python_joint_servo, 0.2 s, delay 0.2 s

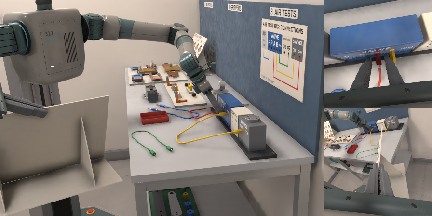R joints 97 84 -101 93 -29 72 -50, 524 -425 1163, 14 86 -49, 76 -41 -50, 3. L joints 75 55 -95 108 -134 80 101, 647 408 929, 38 32 -87, 65 -76 0, 34. Torso joints 802. Base. Camera 1332 -978 1450, -56 77 -31, 82 57 -6
right.servo_j([1.688, 1.469, -1.770, 1.619, -0.506, 1.256, -0.877])
right.gripper.move(0.003)
left.servo_j([1.304, 0.963, -1.654, 1.878, -2.340, 1.403, 1.767])
left.gripper.move(0.034)
torso.move(0.802)
base.move(0.000, 0.000, 0.000)

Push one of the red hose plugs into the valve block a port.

right.servo_j([1.688, 1.468, -1.770, 1.617, -0.504, 1.259, -0.874])
right.gripper.move(0.000)
left.servo_j([1.330, 0.973, -1.639, 1.915, -2.313, 1.443, 1.765])
